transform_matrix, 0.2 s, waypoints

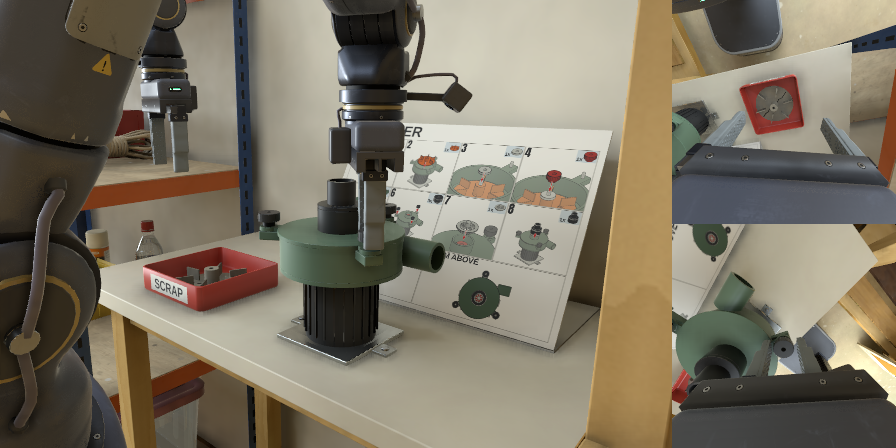R 428 -197 163, 0 0 -100, -66 -75 0, 36. L 417 205 211, 0 0 -100, 24 97 0, 110. Base. Camera -8 -564 304, 70 68 -23, 69 -72 0
right matrix: 0.748 -0.664 -0.001 0.428 -0.664 -0.748 -0.004 -0.197 0.002 0.004 -1.000 0.163; gripper: 0.036
left matrix: -0.970 0.244 0.004 0.417 0.244 0.970 -0.004 0.205 -0.004 -0.003 -1.000 0.211; gripper: 0.110
base: 0.000 0.000 0.000

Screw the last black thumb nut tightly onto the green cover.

right matrix: 0.972 -0.235 0.000 0.429 -0.235 -0.972 -0.004 -0.197 0.001 0.004 -1.000 0.163
